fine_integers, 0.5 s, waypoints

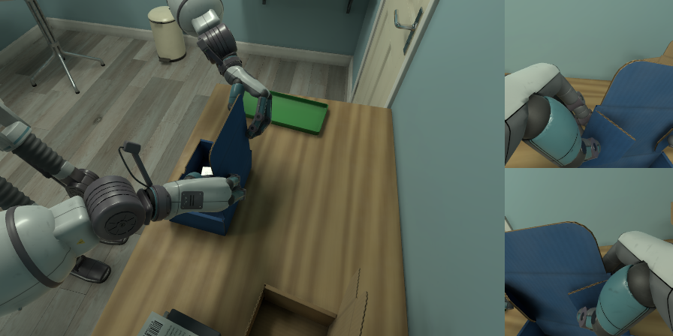R 765 -82 965, 7 75 -66, 100 -2 9, 9, tips 21 40 152, 30 69 154, 6 69 153. L 775 84 966, 4 -75 -67, -100 2 -8, 7, tips 21 -41 153, 30 -67 154, 5 -68 154. Base. Camera 915 -472 1529, -14 61 -78, 97 22 0
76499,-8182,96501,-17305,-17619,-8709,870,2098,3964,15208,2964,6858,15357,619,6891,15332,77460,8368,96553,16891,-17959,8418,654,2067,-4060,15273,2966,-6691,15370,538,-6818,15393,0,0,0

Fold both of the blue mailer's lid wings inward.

76482,-8199,96481,-17302,-17625,-8708,0,2025,4715,15065,2973,6279,15136,617,6579,15213,77455,8394,96537,16900,-17957,8418,0,2067,-5046,15016,2957,-6050,15173,597,-6425,15285,8,1,1
